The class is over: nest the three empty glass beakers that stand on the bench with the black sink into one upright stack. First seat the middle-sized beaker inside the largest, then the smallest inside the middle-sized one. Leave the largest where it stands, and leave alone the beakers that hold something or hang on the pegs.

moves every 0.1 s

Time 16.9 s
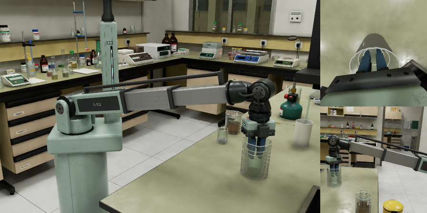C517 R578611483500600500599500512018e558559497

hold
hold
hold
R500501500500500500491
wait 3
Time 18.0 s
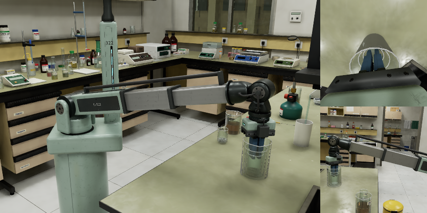C517 R578610483500600500599500512009e558559497

R500476500
R500462500
R500452500500500500540
R500448500500500500540
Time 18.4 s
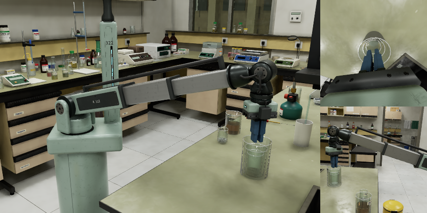C517 R578593483500600500599500512009e558545497

R500449500500500500540
R500453500500500500540
R500460500500500500540
R500470500500500500540
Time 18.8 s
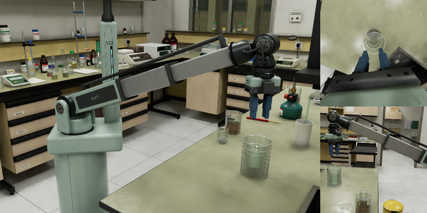C517 R578574483500600500599500512036e559527497

R500482500500500500540
R500492500501500500540
R500495500500500500540
R500498500500500500536
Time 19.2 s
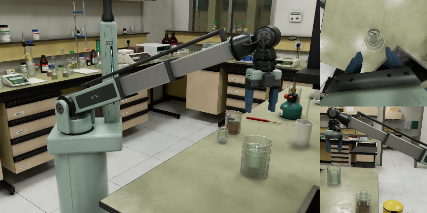C517 R578570483500600500599500512072e559522496

hold
hold
hold
hold
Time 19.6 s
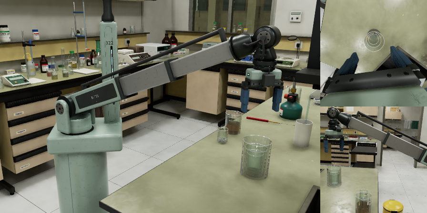C517 R578570483500600500599500512094e559522496

hold
hold
hold
hold
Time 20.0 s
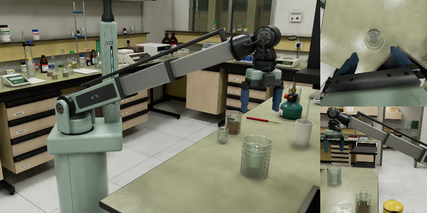C517 R578570483500600500599500512094e559522496

hold
hold
hold
hold
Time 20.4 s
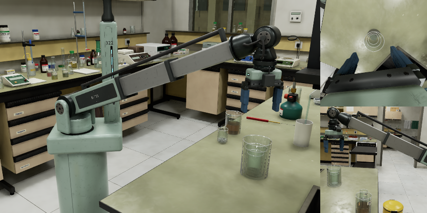C517 R578570483500600500599500512094e559522496

done
